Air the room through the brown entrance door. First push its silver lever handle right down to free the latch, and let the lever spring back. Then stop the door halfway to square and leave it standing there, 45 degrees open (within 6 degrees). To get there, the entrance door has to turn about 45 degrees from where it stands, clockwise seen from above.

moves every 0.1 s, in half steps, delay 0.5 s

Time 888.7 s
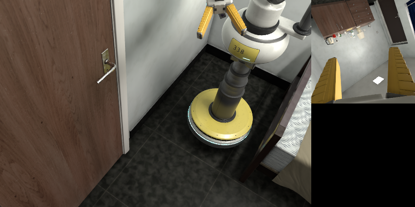C554 R562651431496516401597478492111e635572532

hold
R500504500
R500514500e500514500
R500528500e502530501
R500542500e500542500
R500552500e490544494
R500552500e490544494
R498546499e498544499
R500542500e502544501
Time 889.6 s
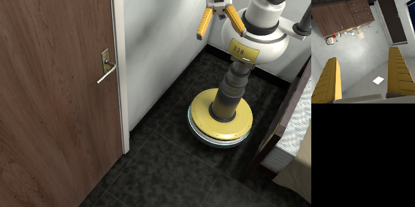C554 R562653431496516401597478492111e634573532

R500544500e500544500
R500544500e502544501
R500544500e502544501
R500542500e502542501
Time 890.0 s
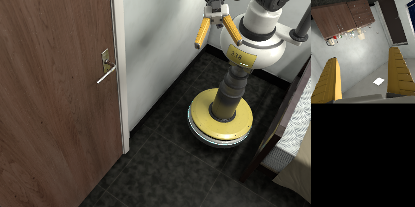C554 R562663431496516401597478492111e633582531

R500542500e502542501
R500542500e502542501
R500534500e508542505
R500522500e516536508
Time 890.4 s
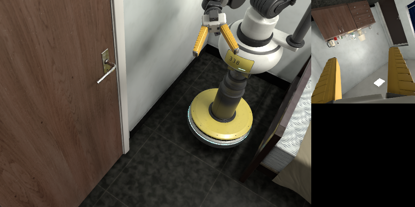C554 R562673431496516401597478492111e632591531

hold
hold
hold
hold
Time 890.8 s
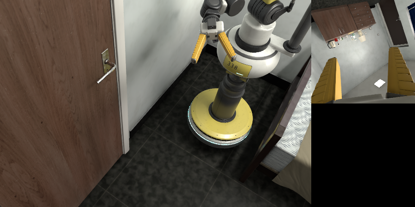C554 R562682431496516401597478492111e632600531

hold
R486506503506498513496
R471512505513498527489
R454516509522496544500
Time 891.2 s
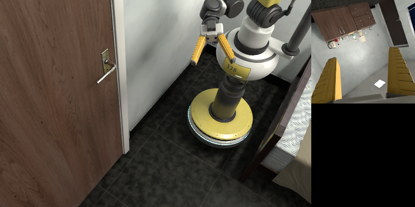C554 R562683431496516401597478492111e635605532

R443520511527492558480
R432524514534488569500
R425526514539484572486
R424524516543480574500
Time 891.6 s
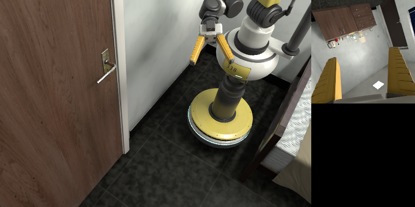C554 R561684432495519402598484492111e634605532

R423522517543478574491
R425522517542476572500
R424522518544472573491
R425522517545470571500
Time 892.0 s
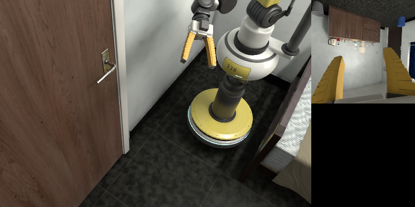C554 R548688434490536407596528501087e633605532

R425522517547468568490
R425520517549466564500
R424522516550464563491
R422524515550462560500
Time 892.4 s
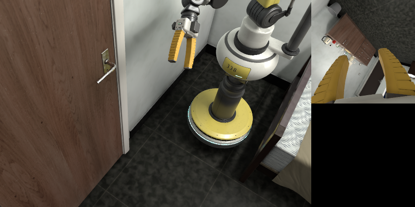C554 R532693438481555419566568531068e630605530

R422526515554460558494
R422526515555460556500
R418528514557458555500
R416530513558458551500
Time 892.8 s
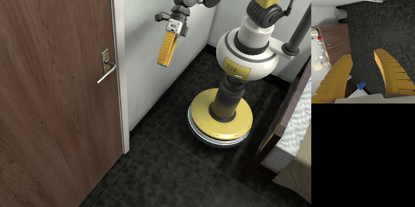C554 R516698441470569434518572567050e625606527

R414534512560456547500
R413536511562456544500
R411538510563456542500
R419536508557462536500
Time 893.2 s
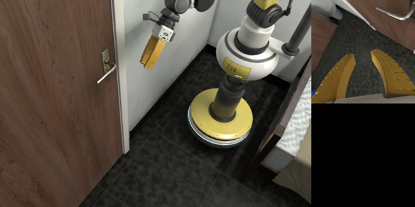C554 R499703445457576451469539587040e616608523

R430534506549468531500
R447526505535476522500
R465518504526484514500
R482510503
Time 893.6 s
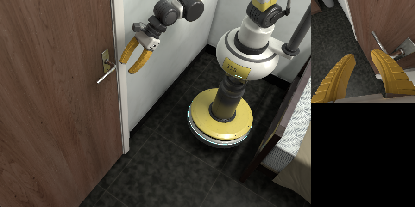C554 R481710448444577468437486577040e605613516

R496504500505498503500
hold
hold
hold
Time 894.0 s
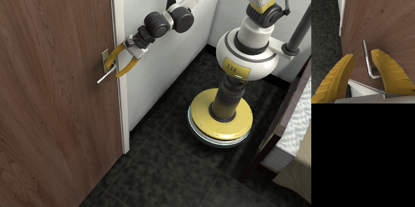C554 R468716449435573479429452551040e595620510

R482516491
R467532484
R460542482
R464540486
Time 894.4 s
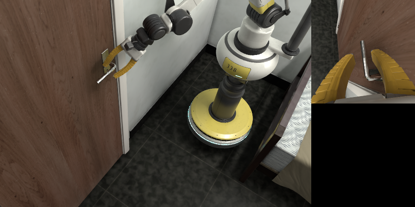C554 R466717449434573481429448548040e593621509

R475526494
R483518497
hold
hold
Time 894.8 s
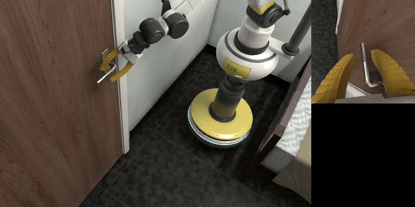C554 R462721447434573481429448548040e590624507

R500498500500500500460
hold
hold
hold
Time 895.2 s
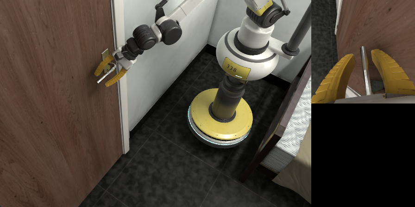C554 R457727445434573481429448548040e584629504

hold
hold
hold
hold
R500514500510500492500
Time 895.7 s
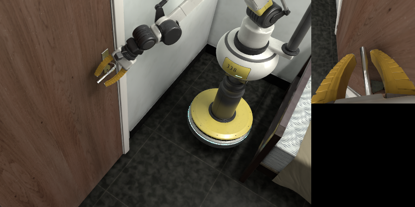C554 R457726445434573481429448548027e584630504

R500524500521500485500
R502534501529500480500
R504538505531500477500
R505540508532500475500
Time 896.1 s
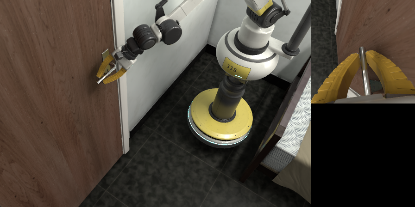C554 R457726445434573481429448548013e584629504

R506540509534500476500
R509538513534500476500
R510538514535500475500
R513536517533500474500
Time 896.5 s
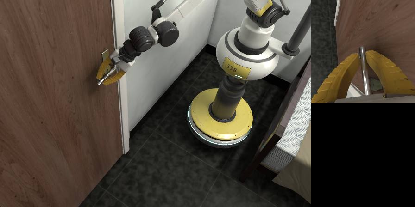C554 R457729446440580491425448542013e582633501

R514536519532500475500
R514534523531500477500
R512528522527500479500
R509522520516500486500
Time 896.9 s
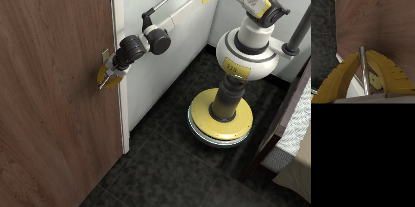C554 R458735447454588512417452530014e576642494

R508514514
hold
R506510513501502498500
hold
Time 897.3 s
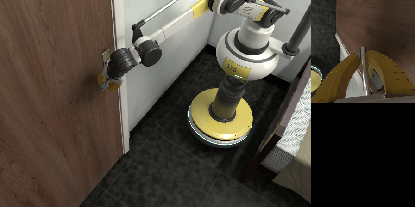C554 R460740449468589533410461520014e570657488

hold
R512506507498504499500
R518504497494506501500
R526500486489508507500
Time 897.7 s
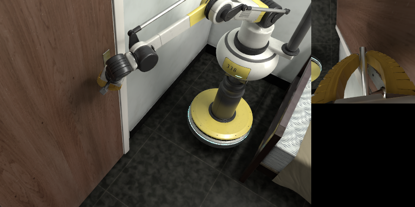C554 R461742450473588539408464516015e568662486

R528494475480508513500
R523488472474506519500
R516482475470506521500
R508480479469506523500
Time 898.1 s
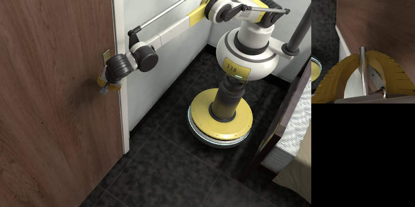C554 R461742449473588539408464517014e568662486

R506478483469504523500
R505478484469504523500
R508478484469504523500
R511476483469504523500
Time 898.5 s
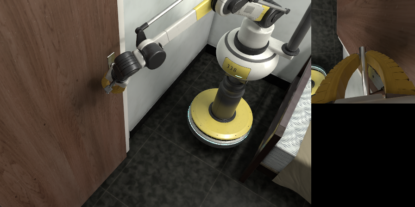C554 R465739444466590528413459526014e573652487

R513476482469504523500
R517476480471506524500
R523480474474508522500
R532490464485510512500
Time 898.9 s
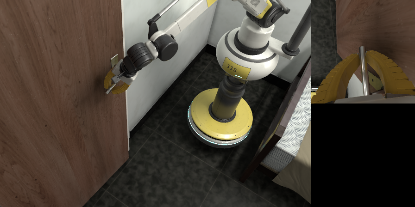C554 R466734439451587510421451538014e580639492

R542500453493512503500
R552500436497514501500
R561500423497516501500
R565502409493516503500
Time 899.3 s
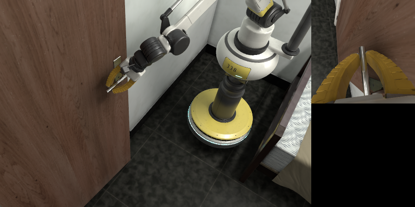C554 R468728435436577493432448552014e588630497

R566502402488514504500
R564500396484512506500
R560500394483512508500
R554502392483512508500
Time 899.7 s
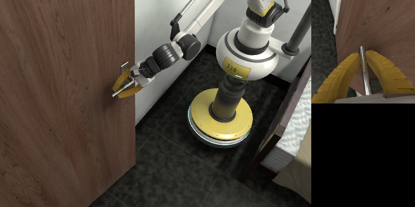C554 R476726427431573494440448561013e592629493

R550502392483512508500
R545502391484514511500
R542502385483514513500
R537502381483514513500
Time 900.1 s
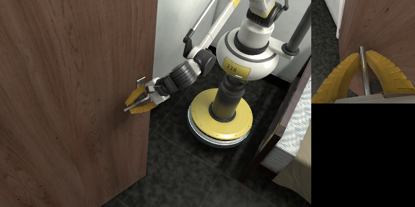C554 R489726408429570498449451571013e597632484

R532502383484514511500
R524502395485512512500
R519502403488512511500
R514502419491510511500
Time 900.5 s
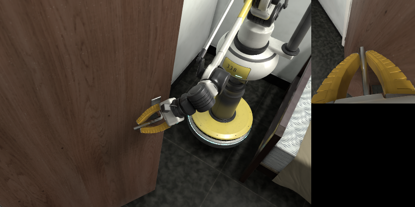C554 R500726386424565498460456581013e601640472

R508502434492508509500
R504502456493504507500
R503504473495502504500
R500504488
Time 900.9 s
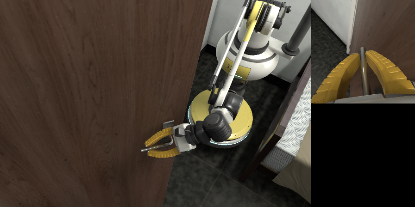C554 R507726363419558500473462589013e604656459

hold
hold
R500504500500500500529
hold
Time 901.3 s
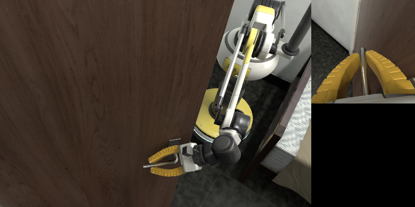C554 R509726349415553502481465592013e605677450

hold
hold
hold
hold
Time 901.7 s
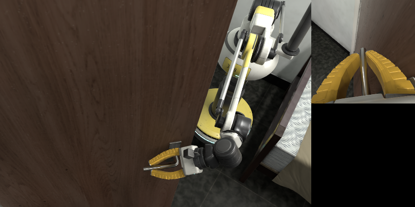C554 R509726348415552502482466592013e605681449

R500498500
hold
R503498499
R516490501
